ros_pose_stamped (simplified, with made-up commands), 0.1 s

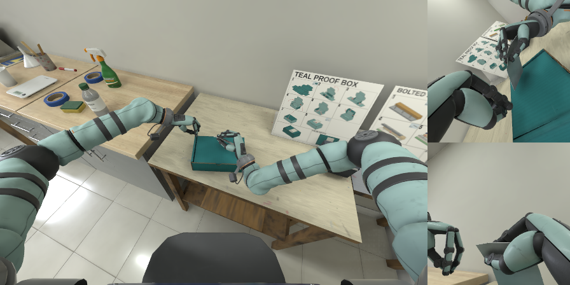R 479 -23 154, 59 77 -24, 63 -25 74, 0, tips 13 29 104, 18 40 105, 3 40 105. L 518 76 128, 8 -34 -94, -20 92 -35, 0, tips 12 -40 100, 21 -41 105, 3 -42 105. Base. Head 0 48. Camera 104 1 592, 62 0 -78, 0 -100 0
right_pose: {position: {x: 0.4789, y: -0.0226, z: 0.1544}, orientation: {x: -0.494, y: -0.612, z: -0.617, w: 0.019}}
right_gripper: {position: 0.0000}
right_thumb: {thumb_x: 0.0133, thumb_y: 0.0294, thumb_z: 0.1041}
right_index: {index_x: 0.0175, index_y: 0.0396, index_z: 0.1047}
right_middle: {middle_x: 0.0035, middle_y: 0.0398, middle_z: 0.1049}
left_pose: {position: {x: 0.5183, y: 0.0756, z: 0.1280}, orientation: {x: -0.104, y: 0.979, z: -0.175, w: 0.020}}
left_gripper: {position: 0.0000}
left_thumb: {thumb_x: 0.0117, thumb_y: -0.0404, thumb_z: 0.1002}
left_index: {index_x: 0.0214, index_y: -0.0409, index_z: 0.1051}
left_middle: {middle_x: 0.0033, middle_y: -0.0420, middle_z: 0.1051}
base: {forward: 0.0000, left: 0.0000, turn_left: 0.000}
head: {pan: 0.002, tilt: 0.836}

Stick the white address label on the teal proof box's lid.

right_pose: {position: {x: 0.4872, y: -0.0218, z: 0.1555}, orientation: {x: -0.468, y: -0.583, z: -0.659, w: 0.079}}
right_gripper: {position: 0.0006}
right_thumb: {thumb_x: 0.0133, thumb_y: 0.0337, thumb_z: 0.1031}
right_index: {index_x: 0.0172, index_y: 0.0371, index_z: 0.1038}
right_middle: {middle_x: 0.0036, middle_y: 0.0389, middle_z: 0.1045}
left_pose: {position: {x: 0.5184, y: 0.0754, z: 0.1279}, orientation: {x: -0.104, y: 0.979, z: -0.176, w: 0.019}}
left_thumb: {thumb_x: 0.0080, thumb_y: -0.0354, thumb_z: 0.1020}
left_index: {index_x: 0.0216, index_y: -0.0415, index_z: 0.1053}
left_middle: {middle_x: 0.0039, middle_y: -0.0407, middle_z: 0.1038}
head: {pan: 0.004, tilt: 0.836}
